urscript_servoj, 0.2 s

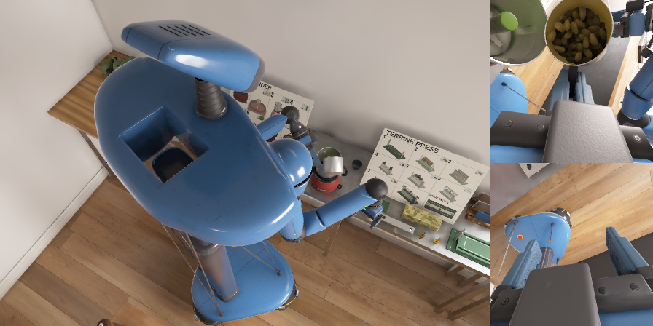R joints 23 1 113 0 -115 -23, 400 -353 173, 0 0 -100, 0 -100 0, 94. L joints -18 5 105 53 -92 -2, 418 -85 247, -10 -81 -57, -47 -47 75, 11. Torso joints 800. Base. Camera -289 -542 1549, 32 43 -85, 74 -67 -6
servoj([0.4041, 0.0191, 1.9806, -0.0003, -1.9994, -0.4051]) # right
rq_move(0) # right
servoj([-0.3210, 0.0826, 1.8369, 0.9337, -1.6096, -0.0289]) # left
rq_move(224) # left
set_torso([0.800])
set_base([0.000, 0.000, 0.0000])

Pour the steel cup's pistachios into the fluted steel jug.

servoj([-0.2771, 0.0942, 1.7622, 1.0492, -1.6091, -0.0442]) # left
rq_move(254) # left
